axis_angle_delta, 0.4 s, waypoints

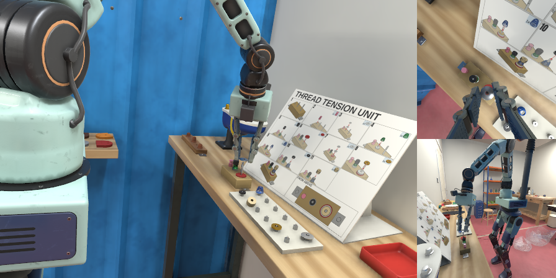R 516 345 95, 18 27 -95, 83 -56 0, 25. Base. Camera 84 -463 372, 36 90 -27, 93 -33 12

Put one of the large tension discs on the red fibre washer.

position: 0.0 0.1 -1.2; gripper: 0.0
base: 0.0 0.0 0.0
